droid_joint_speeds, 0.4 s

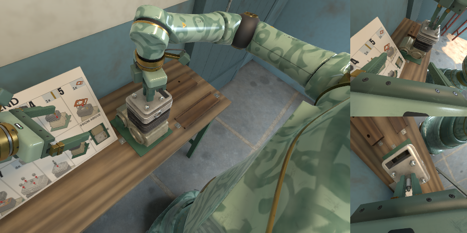R joints 85 17 -76 99 -145 127 143, 444 -35 1012, 0 0 -100, -95 32 0, 15. L joints 45 53 -35 103 -99 80 -71, 490 184 1023, 15 -80 -59, -98 -19 1, 110. Torso joints 343. Base. Camera 177 209 1457, 30 -47 -83, -69 -71 15

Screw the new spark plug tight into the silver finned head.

[0.17, 0.03, -0.21, -0.01, 0.30, -0.27, -1.14, 0.73, 0.00, 0.00, 0.00, 0.00, 0.00, 0.00, 0.00, 0.00, 0.000, 0.000, 0.000, 0.000]
